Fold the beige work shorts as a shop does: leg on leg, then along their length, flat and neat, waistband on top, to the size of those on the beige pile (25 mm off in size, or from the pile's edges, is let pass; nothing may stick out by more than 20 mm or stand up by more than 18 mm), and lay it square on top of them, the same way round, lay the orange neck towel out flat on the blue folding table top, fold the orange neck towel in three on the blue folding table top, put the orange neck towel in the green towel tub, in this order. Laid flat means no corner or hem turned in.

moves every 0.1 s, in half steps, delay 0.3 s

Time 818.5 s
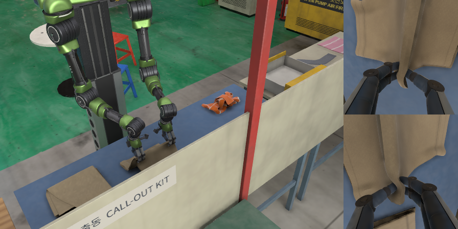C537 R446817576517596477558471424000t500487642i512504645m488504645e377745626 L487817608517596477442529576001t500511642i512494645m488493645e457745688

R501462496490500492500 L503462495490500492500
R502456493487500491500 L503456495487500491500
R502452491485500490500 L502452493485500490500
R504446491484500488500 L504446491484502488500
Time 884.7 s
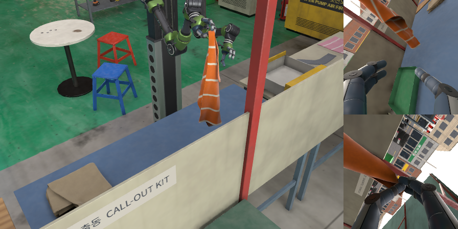C537 R544663637552508415558424528000t500501641i512504645m488513645e501721722 L581750725489529405449581530060t500539646i512462646m488462647e550746841

R482506509481496543500 L461476457496516530500
R482506509481496543500 L464476458495516528500
R482506509480496541500 L466476459497516528500
R482508509480496541500 L467478461497516528500
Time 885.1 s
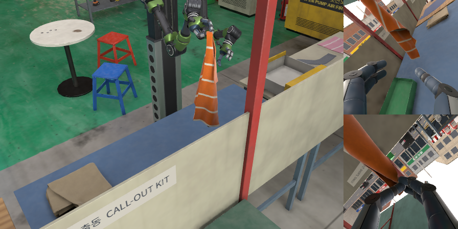C537 R542665638552511415573442537000t500501641i512504645m488513644e500724725 L574746717477523405439572532060t500539646i512462646m488462647e554746835

R482506509480494541500 L467478463499516527500
R482506509481494543500 L470478465499516527500
R482506509481494543500 L472478466501516527500
R482506509481494543500 L475478468503516526500
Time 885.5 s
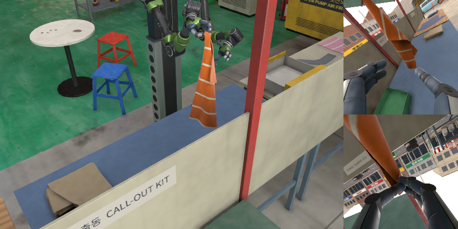C537 R539666639551514415582465544000t500501641i512504645m488513644e498727728 L569743710466517407431563537060t500539646i512462646m488462647e558745828

R482508509480492541500 L477478469502516524500
R482506509480492541500 L478480471504516524500
R482508509480492541500 L480480472504516524500
R482506509480492541500 L482480472507516525500
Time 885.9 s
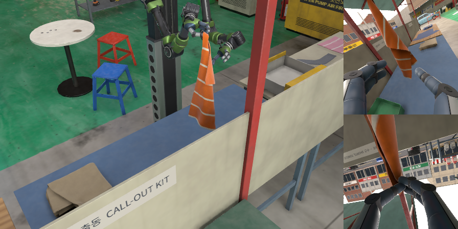C537 R536667640551517416586489550000t500501641i512504645m488513644e495730732 L565739705456512411426552543060t500539646i512462646m488462647e562743821

R482506511481492543500 L484480473507514525500
R482506511480492541500 L485482477509514525500
R482506509482490542500 L488482478508514523500
R482506509482490540500 L488482480510514522500
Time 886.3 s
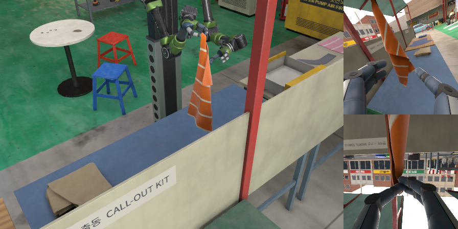C537 R534669640551519416584511553000t500501641i512504645m488513644e493732734 L562737700448509415424542550060t500539646i512462646m488462647e564742815

R482506509482490540500 L491482482510514522500
R482506509481490538500 L493484481512514522500
R484506509481490536500 L494484485512512520500
R484504509482490534500 L496486486511512518500
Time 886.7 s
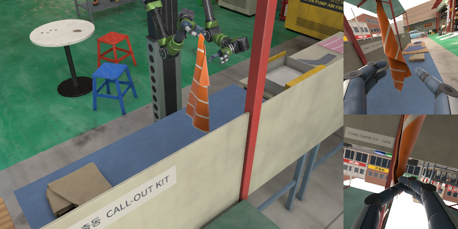C537 R531670642550522417576535555000t500501641i512504645m488513644e489735737 L560734697441506420424529558060t500539646i512462646m488462647e567739809

R486504508484490531500 L497486490511510518500
R488504509487492528500 L500488492512510515500
R489504507488492526500 L500490494512508513500
R489504507488494524500 L500492494509506512500
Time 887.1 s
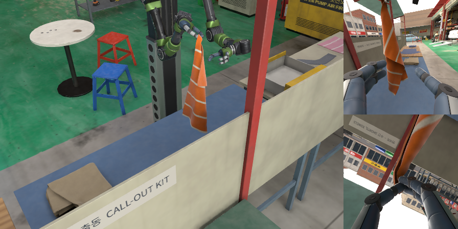C537 R529672642550524417562556554000t500501641i512504646m488513644e484738741 L559731694434503425426516565060t500539646i512462646m488462647e570736802

R489502507489494522500i500476486 L501492496509504512500
R491500506491494519500 L501492498509504510500
R493500506492494517500 L502492499508504508500
R493500506495496512500 L500494500506504507500
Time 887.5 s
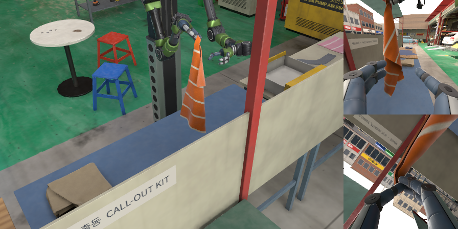C537 R527673643550526417552567553000t500501641i512504646m488513644e482739742 L559730692431503427428507569060t500539646i512462646m488462647e571734799

R495500505496498507500 L500496500
hold
hold
hold
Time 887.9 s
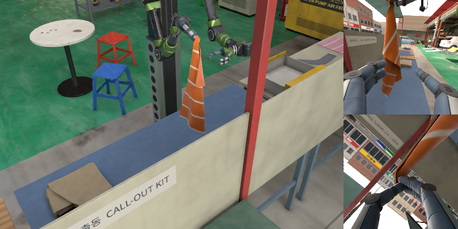C537 R526673643550527418545573551000t500501641i512504646m488513644e480740744 L559729692430503429429500570060t500539646i512462646m488462647e572733797

hold
hold
L499498504
R501498504 L500498506
